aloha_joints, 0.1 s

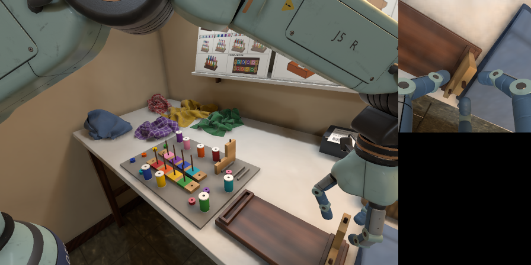R joints 43 52 61 7 62 43, 454 -443 897, -1 2 -100, 0 -100 -2, 42, tips 0 -31 146, 24 15 146, -24 15 147. Torso joints 274. Base. Camera 108 -431 1228, 62 64 -46, 69 -72 -8
[0.758, 0.913, 1.069, 0.116, 1.082, 0.757, 0.30, 0.000, -0.031, 0.146, 0.024, 0.015, 0.146, -0.024, 0.015, 0.147, 0.274, 0.000, 0.000, 0.000]

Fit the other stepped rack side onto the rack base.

[0.742, 0.869, 1.089, 0.113, 1.104, 0.777, 0.31, 0.000, -0.030, 0.147, 0.025, 0.015, 0.146, -0.026, 0.015, 0.147, 0.274, 0.000, 0.000, 0.000]
